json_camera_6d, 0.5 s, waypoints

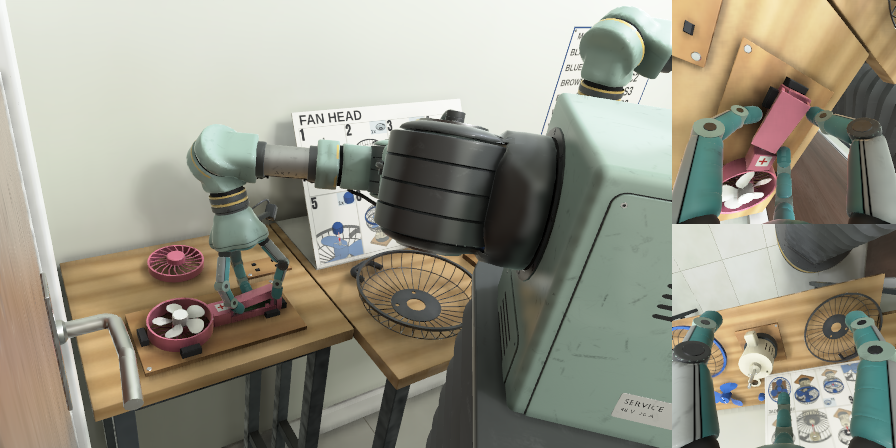R 360 -44 856, -10 86 50, -97 -20 14, 142, tips 0 -82 147, 71 41 147, -71 41 147. L -137 117 897, 19 94 28, 98 -17 -9, 58, tips 0 37 147, 32 -18 147, -32 -19 147. Base. Camera 608, 10 -86 -50
{"right": {"position": [0.360, -0.044, 0.856], "rotation": [-0.215, 0.474, -0.854, -0.971, -0.197, 0.136], "gripper": 0.142, "thumb": [0.000, -0.082, 0.147], "index": [0.071, 0.041, 0.147], "middle": [-0.071, 0.041, 0.147]}, "left": {"position": [-0.137, 0.117, 0.897], "rotation": [0.034, -0.296, 0.955, 0.982, -0.170, -0.088], "gripper": 0.058, "thumb": [0.000, 0.037, 0.147], "index": [0.032, -0.018, 0.147], "middle": [-0.032, -0.019, 0.147]}, "base": [0.000, 0.000, 0.000]}

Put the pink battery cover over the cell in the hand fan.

{"right": {"position": [0.361, -0.044, 0.856], "rotation": [-0.216, 0.474, -0.853, -0.971, -0.198, 0.135], "gripper": 0.142, "thumb": [0.000, -0.082, 0.147], "index": [0.071, 0.041, 0.147], "middle": [-0.071, 0.041, 0.147]}, "left": {"position": [-0.137, 0.117, 0.896], "rotation": [0.039, -0.277, 0.960, 0.979, -0.180, -0.092], "gripper": 0.048, "thumb": [0.000, 0.032, 0.147], "index": [0.026, -0.015, 0.147], "middle": [-0.028, -0.016, 0.147]}, "base": [0.000, 0.000, 0.000]}
